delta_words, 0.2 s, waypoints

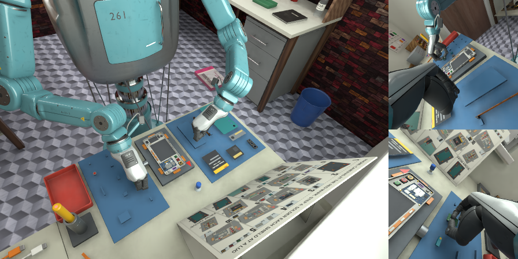R -114 625 291, 0 100 0, 54 0 -84, 0, tips 18 36 107, 19 53 108, 7 43 71. L 73 590 449, 0 100 0, 76 0 66, 0, tips 21 -44 80, 17 -47 124, 6 -44 74. Base. Camera 641, 7 77 63, 100 -9 0

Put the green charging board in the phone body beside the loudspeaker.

R up 10t500503499i500497499m500500497 L right 0t500500500i500500501m500500500
